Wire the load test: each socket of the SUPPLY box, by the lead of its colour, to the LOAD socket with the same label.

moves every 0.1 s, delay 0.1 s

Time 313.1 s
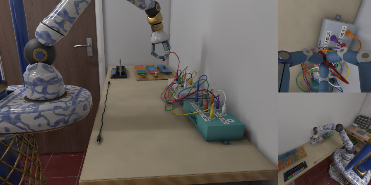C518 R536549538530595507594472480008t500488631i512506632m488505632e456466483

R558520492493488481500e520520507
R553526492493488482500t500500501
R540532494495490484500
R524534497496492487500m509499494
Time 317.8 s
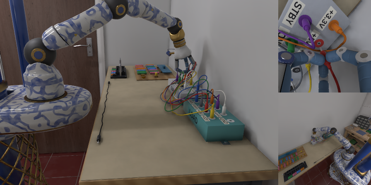C518 R563566535533594509590465525006t500492630i511505633m488505633e477489484

R500492499500483501500
R500493499501483501500
R501494499501484500500
R501495499500484500500
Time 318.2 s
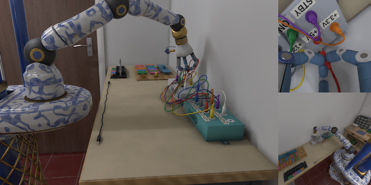C518 R563563535530594517582466546006t500492630i511505633m488505633e478489479

R500495499500485500500
R500496499500488500500
R500497499500491500500
R500498500
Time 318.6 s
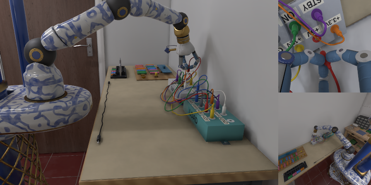C518 R563561534526594523571466562006t500492630i511504633m488505633e480490475

hold
hold
R500500500
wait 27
R502505498500495500500
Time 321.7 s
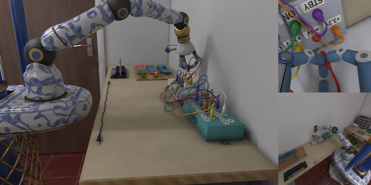C518 R563561534525594523569466563006t500492630i511504633m488505633e480490475

R504510496500490501500
R504513496501490501500
R503513497501492500500
R502513498500495500500
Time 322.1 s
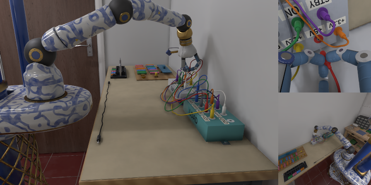C518 R564564533522594526562466570006t500492630i511504633m488505633e482494473

R501513499500497500500
R500511500500498500500
R500507500
R499504501e503504498
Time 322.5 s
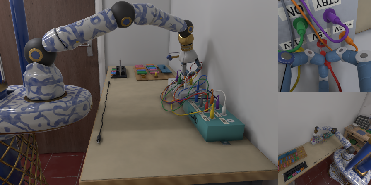C518 R564570533520594527558466574006t500492630i511504633m488505633e484497473

R498502503
R497500504
R497499505
hold
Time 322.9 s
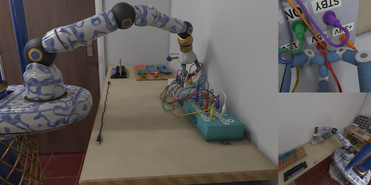C518 R564571534520594527558466574006t500492630i511504633m488505633e484498472

hold
hold
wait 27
R500501500
R500502501
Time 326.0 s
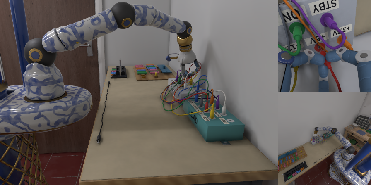C518 R563571535520594527558466574006t500492630i511504633m488505633e484498473

R500502501
R500502500
R500502500
hold
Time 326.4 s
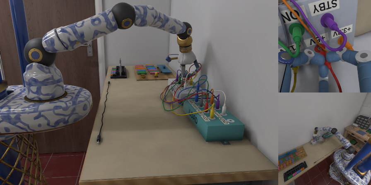C518 R563572535520594527558466574006t500492630i511504633m488505633e484498473

hold
hold
R499500499t500505497i487494490m514494490
R498500498t500507495i484493487m517492487
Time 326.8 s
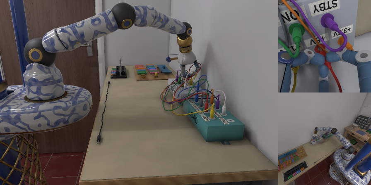C518 R563572535520594527558466574006t500492630i511504633m488505633e484499473

R498502498i483493487
R499503499
R500504500t500507496
R500505500i483492487
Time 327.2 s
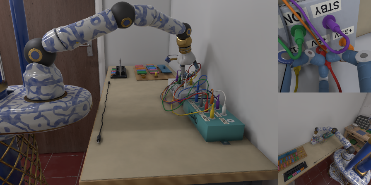C518 R563572534521594527558466574006t500492629i511505633m488505633e484498472

R500506500
R500506500
hold
hold
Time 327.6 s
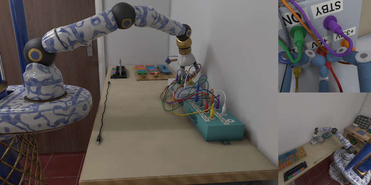C518 R563574534521594528558465574005t500493629i511505634m488505634e484498472

hold
R500502500t500505497m517492487
R500500500t500501499i489495491m512495491
R500497500t500494502i498500496m503500496
R500494500t500491504i503503499m498503499
R501490501t500491504i503505500m497504500
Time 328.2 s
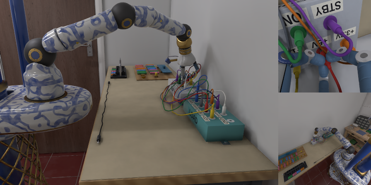C518 R563574534520594527558466574006t500491629i512504633m488504633e484498472

R501489501t500501502i499502500m500502500
R501492501t500505500i500501500m500501500
Rt500506500
R500497500t500505500
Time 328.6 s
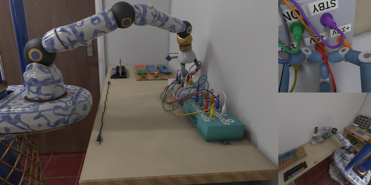C518 R563570535520594527558466574012t500488633i513508632m487508633e484498473

Rt500505500
Rt500505500
Rt500505500
Rt500505500
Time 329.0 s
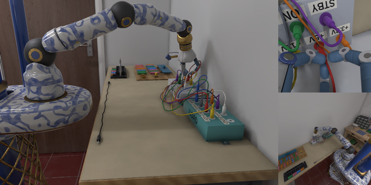C518 R563569535520594527558466574008t500494633i513508633m487508633e484497473

R500500500t500502499i498499499m502499499
R500503500t500505496i493496496m507496496
R501507500t500508493i489493492m511493492
R501509501i489494493m511494493
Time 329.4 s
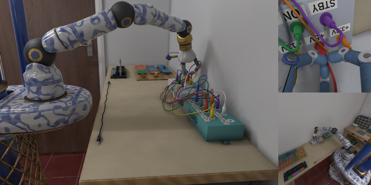C518 R563570535521594527558466574003t500497632i511507631m489507631e484497473

R500510501t500507495
R500512501
R500515501t500506497
R500518501
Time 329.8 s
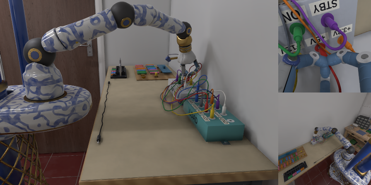C518 R563571534521594528558465574000t500500629i508507629m492506629e484498473

R501520501
hold
Rt500505499i493494497m508494496
R502510503t500499500i495495499m505496498
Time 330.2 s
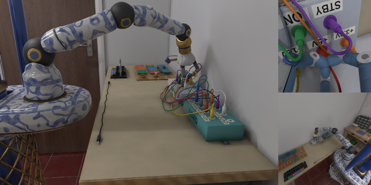C518 R563573534522594528558465574000t500500628i508507628m492506629e484498472

R502506503t500491503i501498502m499499501
R502501502t500485504i505501504m496501503
R501497501t500486504m496503503
R500495501t500487504
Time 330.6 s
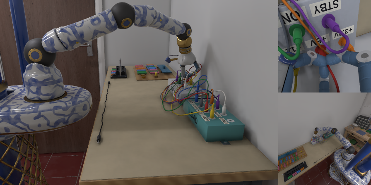C518 R563572535521594527558466574003t500494629i510505629m490505630e484498473

R500495501t500491503
R500496500t500499501
Rt500502500
Rt500503499
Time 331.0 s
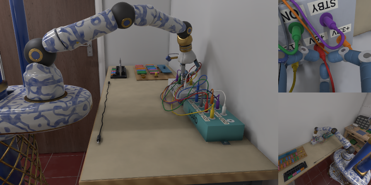C518 R564571535521594527558466574016t500481633i513507632m487508632e484498473

hold
R498499500500501500500t500498500i503502500m497502501
R491490500499506502500t500494500i506504500m492504501
R482480500497512504500m492505501
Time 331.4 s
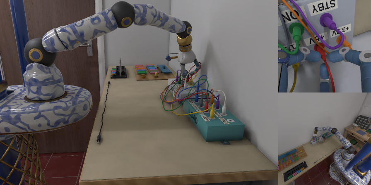C518 R563570535521594527560466573018t500483633i515508632m485508633e484497473

R469472503495519506500t500496500m494504500
R458468507495526509500t500497500m497502499
R451472511495530511500
R450480514496530513500t500499500m501499500
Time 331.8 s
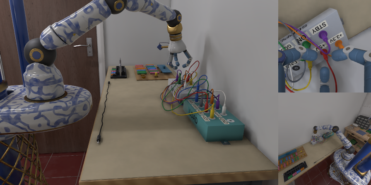C518 R548558536517597515582477552030t500477633i519511632m478513633e476485476

R450487517497530513500t500501500m503498500e484485514
R450490519498530513500
R449494520499530513500
R448498520499530513500
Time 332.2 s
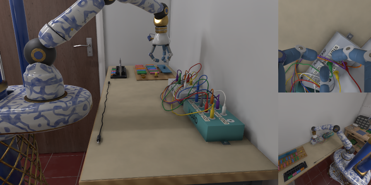C518 R526553543504600507599495511028t500478633i519511632m481511633e468476482

R448501520501530513500
R448504520502530513500
R448508520504530513500
R447511521505530512500
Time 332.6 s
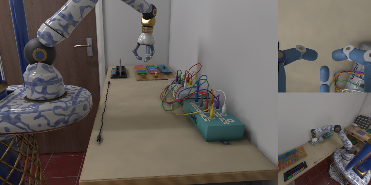C518 R503554551489599509593513467028t500478633i519511632m481511632e461470485

R446514520507530511500
R446518520508530510500
R447522519509530510500
R447525519510530509500
